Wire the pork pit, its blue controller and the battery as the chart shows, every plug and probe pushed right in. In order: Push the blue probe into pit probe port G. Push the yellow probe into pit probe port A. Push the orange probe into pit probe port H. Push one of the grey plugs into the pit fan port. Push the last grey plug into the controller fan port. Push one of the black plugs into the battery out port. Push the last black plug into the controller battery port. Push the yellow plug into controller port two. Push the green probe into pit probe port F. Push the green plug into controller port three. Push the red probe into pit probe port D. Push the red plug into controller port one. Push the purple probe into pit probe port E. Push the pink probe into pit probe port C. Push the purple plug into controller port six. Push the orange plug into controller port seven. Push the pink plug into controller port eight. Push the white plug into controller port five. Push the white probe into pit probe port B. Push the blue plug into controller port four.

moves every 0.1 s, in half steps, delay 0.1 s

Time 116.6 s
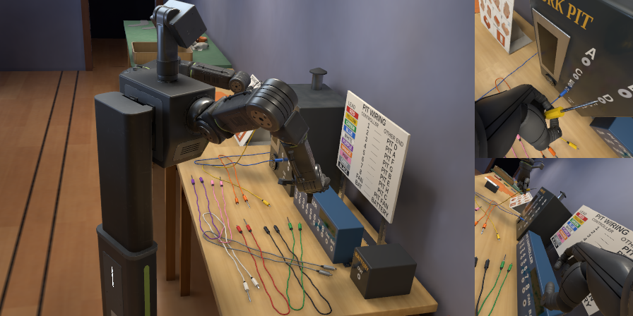C525 R568689593513594532535466587013t514522591i514558591m506537562r491534556l482533550e525596528 L536681719547571448496443418000t514466590i516459591m506462553r491464547l482465543e441633740

L511486533500454500500e516478495
L508496521502470499500e514484496
Lt503489493i502510492m500500499e508492498
Lt502493497i501506496l500500499
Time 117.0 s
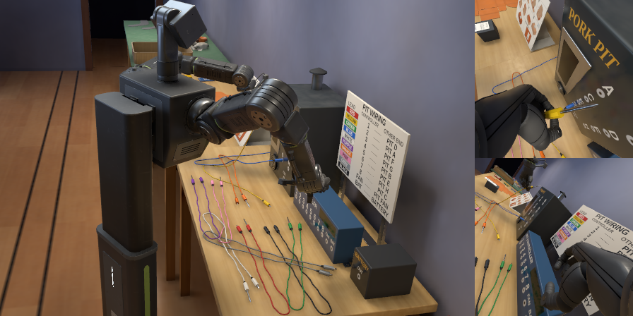C525 R569689593513594532535466587013t514522591i514558591m506537562r491534556l482533550e525596528 L538679725558571461517443420000t514466590i516459591m506462553r491464547l482465543e443630740

hold
hold
hold
hold
